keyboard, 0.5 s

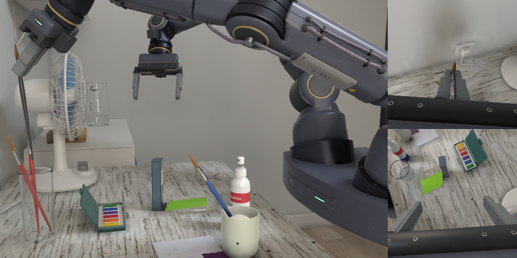R -105 83 1130, -4 87 -50, -100 0 9, 108. L -328 6 776, -66 74 10, 14 -1 99, 6. Camera 357, 0 16 99, 100 0 0

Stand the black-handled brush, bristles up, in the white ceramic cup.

L> d96 f10 s16 q1 l4 x6
